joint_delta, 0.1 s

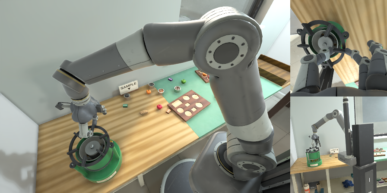R joints -20 25 10 89 -20 71 60, 583 296 253, 5 10 -99, 63 -77 -5, 33, tips 0 -28 176, 30 95 176, 0 28 177, -30 95 176. Torso joints 735. Camera 184 353 767, 48 -50 -72, -74 -67 -4

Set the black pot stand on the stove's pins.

R525509510495530508468485t500530486i500501500m500460482r500501500
